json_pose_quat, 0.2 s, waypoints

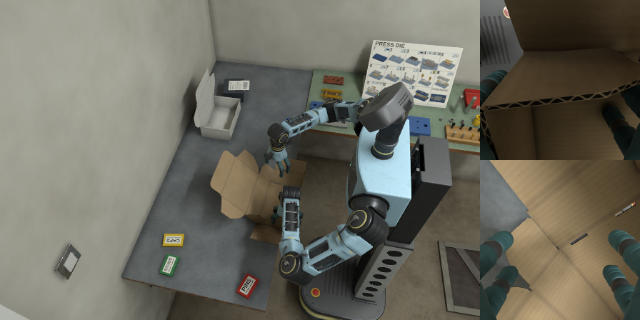R 410 -184 94, 0 0 -100, -78 63 0, 82, tips 18 -48 131, 19 50 132, -19 50 132, -19 -49 131. L 328 39 14, 5 -1 -100, 100 -5 5, 85, tips 18 51 131, 19 -51 131, -19 -51 131, -19 50 131. Base. Camera 249 813 1462, 19 -58 -79, -97 -24 -6
{"right": {"position": [0.410, -0.184, 0.094], "rotation": [0.000, 0.431, -0.902, 0.000], "gripper": 0.082, "thumb": [0.018, -0.048, 0.131], "index": [0.019, 0.050, 0.132], "middle": [-0.019, 0.050, 0.132], "ring": [-0.019, -0.049, 0.131]}, "left": {"position": [0.328, 0.039, 0.014], "rotation": [0.019, 0.725, 0.689, 0.015], "gripper": 0.085, "thumb": [0.018, 0.051, 0.131], "index": [0.019, -0.051, 0.131], "middle": [-0.019, -0.051, 0.131], "ring": [-0.019, 0.050, 0.131]}, "base": [0.000, 0.000, 0.000]}

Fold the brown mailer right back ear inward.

{"right": {"position": [0.438, -0.213, 0.067], "rotation": [0.001, 0.457, -0.889, 0.000], "gripper": 0.067, "thumb": [0.018, -0.043, 0.131], "index": [0.019, 0.040, 0.131], "middle": [-0.019, 0.039, 0.131], "ring": [-0.019, -0.038, 0.130]}, "left": {"position": [0.329, 0.040, 0.004], "rotation": [0.001, 0.726, 0.688, 0.003], "thumb": [0.019, 0.051, 0.131], "middle": [-0.019, -0.050, 0.131], "ring": [-0.019, 0.056, 0.131]}, "base": [0.000, 0.000, -0.001]}
